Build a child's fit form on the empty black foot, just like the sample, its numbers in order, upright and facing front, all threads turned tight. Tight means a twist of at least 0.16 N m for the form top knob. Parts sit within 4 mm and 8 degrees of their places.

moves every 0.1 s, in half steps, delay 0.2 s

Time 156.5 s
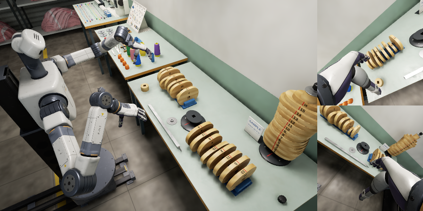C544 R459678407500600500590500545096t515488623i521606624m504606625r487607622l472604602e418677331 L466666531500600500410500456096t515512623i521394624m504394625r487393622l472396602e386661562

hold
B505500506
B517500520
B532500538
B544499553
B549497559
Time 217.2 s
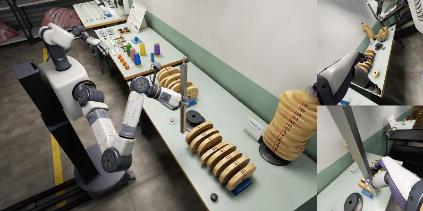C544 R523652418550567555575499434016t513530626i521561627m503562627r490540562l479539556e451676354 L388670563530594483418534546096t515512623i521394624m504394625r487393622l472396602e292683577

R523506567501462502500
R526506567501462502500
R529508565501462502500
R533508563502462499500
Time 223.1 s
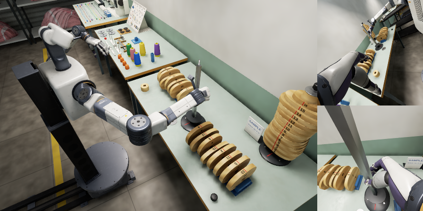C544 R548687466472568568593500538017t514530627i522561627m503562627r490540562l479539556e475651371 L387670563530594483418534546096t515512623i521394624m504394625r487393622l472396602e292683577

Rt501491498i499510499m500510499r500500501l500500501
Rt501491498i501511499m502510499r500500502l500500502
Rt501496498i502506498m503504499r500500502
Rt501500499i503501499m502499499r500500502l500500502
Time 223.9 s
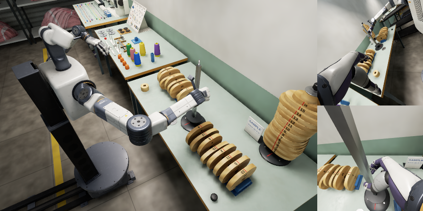C544 R548687466472568567593500538034t515522625i524571625m506571625r490540566l479539559e475651371 L388670563530594483418534546096t515512623i521394624m504394625r487393622l472396602e292683577

R502496496
R505490489
R507482483
R509478479
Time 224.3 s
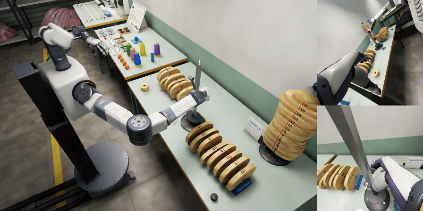C544 R548687465472568567593500538033t515523625i524571625m507571625r490540566l479539559e475651370 L388670563530594483418534546096t515512623i521394624m504394625r487393622l472396602e292683577

R508478477
R508476477
R509478479
R507482483
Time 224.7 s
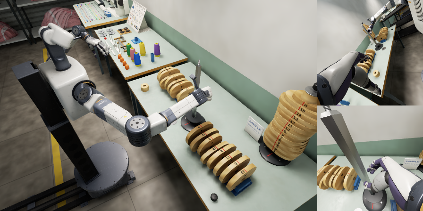C544 R550682460472568567593500538033t515523625i524571625m507571625r490540566l479539559e474652369 L387670563530594483418534546096t515512623i521394624m504394625r487393622l472396602e292683577

R505488489
R503494493
hold
R500500500
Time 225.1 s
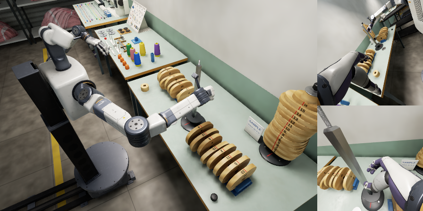C544 R551679457472568567593500538033t515523625i524571625m507571625r490540566l479539559e474652369 L387670563530594483418534546096t515512623i521394624m504394625r487393622l472396602e292683577

hold
hold
hold
R501502502
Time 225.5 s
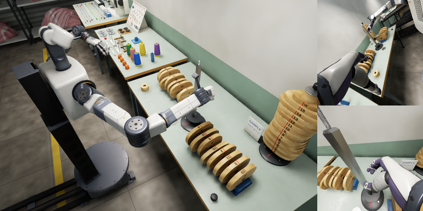C544 R551679457472568567593500538033t515523625i524571625m507571625r490540566l479539559e474652369 L387670563530594483418534546096t515512623i521394624m504394625r487393622l472396602e292683577

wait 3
Rt500499500i500502500m500499500
Rt500492501i499510502m499491494
Rt500480502i496523502m498480479
Rt500471499i493527499m499475461
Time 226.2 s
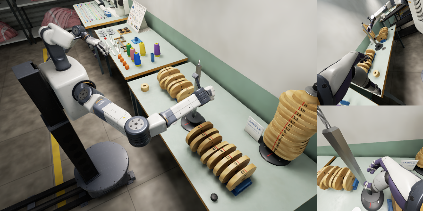C544 R551679457472568567593500538034t515522625i524572626m506570625r490540566l479539559e474652369 L387670563530594483418534546096t515512623i521394624m504394625r487393622l472396602e292683577

Rt500474497i494522496m501485460
Ri496512497m501496477
Ri498505498m501498491
Rm500500496
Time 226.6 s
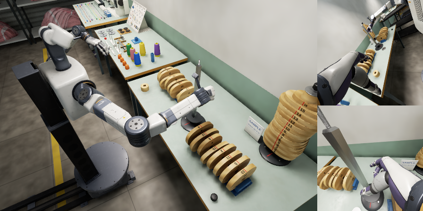C544 R551679457472568567593500538067t515491624i517603625m506544581r490540566l479539559e474652369 L387670563530594483418534546096t515512623i521394624m504394625r487393622l472396602e292683577

hold
R498502494499498498500t500511502i499489501
R496504483499496496500t500511501i499488500m500500499
R487506475501490494500t500514501i500489500
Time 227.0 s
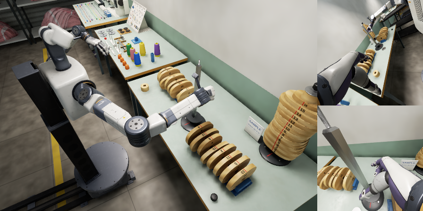C544 R551679457472569567593500538070t515488623i515602625m506544575r490540566l479539559e474652369 L387670563530594483418534546096t515512623i521394624m504394625r487393622l472396602e292683577

R475510469501482492500t500510500i500490500
R463512472501476487500t500511500i500488500
R451512486501470484500t500511500i500489500
R445512502502468482500t500510500i500489500
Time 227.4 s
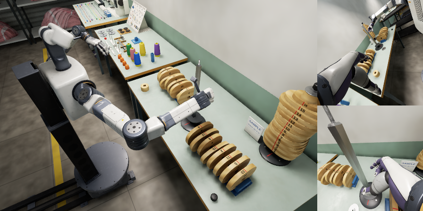C544 R547681451470570565588495547045t515505625i515585626m506544574r490540566l479539559e470655365 L388670563530594483418534546096t515512623i521394624m504394625r487393622l472396602e292683577

R444512515502468482500t500510500i500489500
R444512528499468481500t500509500i500494500
R445512537497468482500t500509500i500495500
R445512547496470481500t501503499i501492499
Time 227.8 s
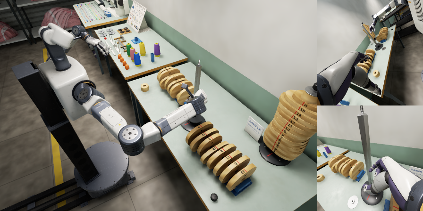C544 R535683452465574558574484566025t515518625i515571626m506543574r490540566l479539559e467657362 L387670563530594483418534546096t515512623i521394624m504394625r487393622l472396602e292683577

R448512554493470480500t500503500i500498500
R450512560492470479500
R454512567492472479500
R457512575491474477500t500501500
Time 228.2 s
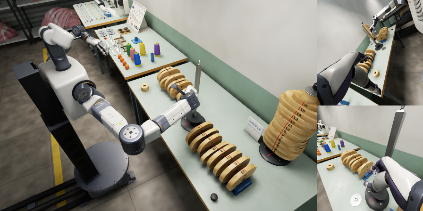C544 R524686462465582546554477581016t515524624i515567625m506544574r490540566l479539559e470655365 L387670563530594483418534546096t515512623i521394624m504394625r487393622l472396602e291683577

R463512578488476477500
R468514582487476475500e540460553
R474514587487478475500
R481512590487478475500
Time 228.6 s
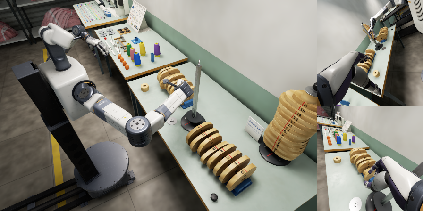C544 R515690478472590533533477592016t515525625i515568626m506544574r490540566l479539559e478649374 L387670563530594483418534546096t515512623i521394624m504394625r487393622l472396602e291683577

R486518594487478475500
R494518598489478474500
R502520602489478474500
R508520605488476477500e533470619
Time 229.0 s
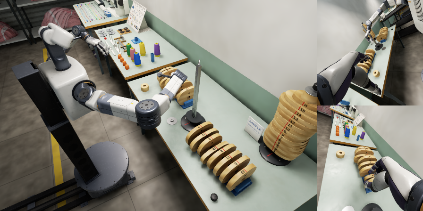C544 R512693497486597520512482598016t515525625i515568626m506544574r490540566l479539559e488641392 L387670563530594483418534546096t515512623i521394624m504394625r487393622l472396602e292683577

R517520603488476477500e525480622
R525524600491474477500e519500619
R530526597493472480500e512518617
R535528590496470483500e505532614
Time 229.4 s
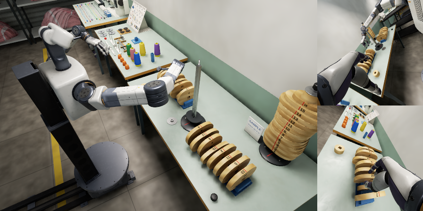C544 R515698520501600509491491599016t515525625i515568626m506544574r490540566l479539559e494637419 L387670563529594483418534546096t515512623i521394624m504394625r487393622l472396602e292683577

R539530583497468485500e497542610
R536532568498470487500
R528530546499472488500
R520526528499476491500
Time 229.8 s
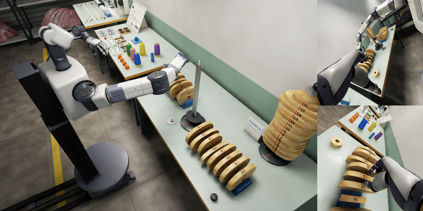C544 R523704538510599507468497595016t515525625i515568626m506544574r490540566l479539559e494646443 L388670563529594483418534546096t515512623i521394624m504394625r487393622l472396602e292683577

R509520513500484493500
R503514505499492496500
hold
hold
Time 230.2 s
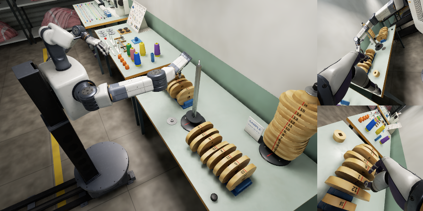C544 R527709544515599508454500589016t515525625i515568626m506544574r490540566l479539559e492651452 L388670563530594483418534546096t515512623i521394624m504394625r487393622l472396602e292683577

hold
hold
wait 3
R500508500
R502518499
